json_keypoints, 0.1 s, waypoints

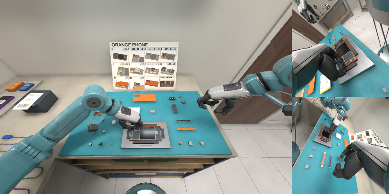R 400 -246 151, 0 0 -100, 42 91 0, 13, tips 17 27 106, 17 67 108, 6 43 74. L 386 61 37, -2 -1 -100, -9 100 -1, 0, tips 17 -36 107, 19 -56 108, 7 -43 74. Base. Head 0 46. Camera 167 0 467, 70 0 -72, 0 -100 0
{"right": {"points": [400.1, -245.9, 271.2, 393.3, -261.4, 151.3, 407.4, -231.2, 151.2], "thumb": [17.1, 26.9, 106.4], "index": [17.4, 66.9, 107.6], "middle": [6.1, 43.5, 74.1]}, "left": {"points": [388.5, 62.0, 157.1, 384.7, 71.0, 37.1, 386.5, 51.1, 37.2], "thumb": [17.3, -35.9, 106.5], "index": [18.6, -55.6, 108.2], "middle": [6.7, -43.1, 74.4]}, "base": [0.0, 0.0, 0.000], "head": [0.000, 0.800]}

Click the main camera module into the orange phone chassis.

{"right": {"points": [399.0, -247.2, 271.2, 393.4, -261.5, 151.0, 407.3, -231.1, 151.4], "thumb": [16.8, 26.7, 106.4], "index": [16.7, 67.0, 107.8], "middle": [6.1, 43.5, 73.9]}, "left": {"points": [386.4, 61.1, 154.1, 385.1, 71.2, 34.1, 386.9, 51.1, 34.1], "thumb": [17.4, -37.7, 106.5], "index": [18.6, -50.6, 108.2], "middle": [6.6, -43.2, 74.6]}, "base": [0.3, 0.4, 0.000]}
